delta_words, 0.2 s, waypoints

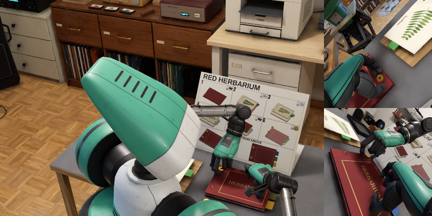R 239 1104 1121, -10 94 32, -28 -34 90, 30, tips 16 16 107, 16 78 108, 6 44 74, -10 40 66, -21 39 60. L 143 1096 1212, 0 100 0, 65 0 76, 30, tips 15 -24 124, 24 -69 125, 7 -69 125, -10 -40 66, -21 -39 59. Base. Camera 1131, -4 56 83, 100 7 0

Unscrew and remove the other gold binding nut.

R down 5 tipaway 0 open 1t500499500i500500500m500501501r500500500l500500499 L right 0 ccw 2 close 17t500493500i500506500m500506500r500500500l500500500 B500500500
